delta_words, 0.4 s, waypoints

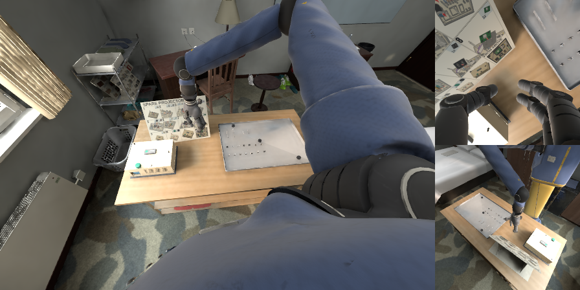R -139 650 630, 0 100 0, 81 0 -58, 38, tips 0 -31 176, 15 30 178, -15 30 178. Base. Head -26 53. Camera 1643, 0 80 60, 100 0 0

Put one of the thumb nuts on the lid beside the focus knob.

R right 125 up 11 away 87 ccw 10 open 1t500500500i500501500m500500500
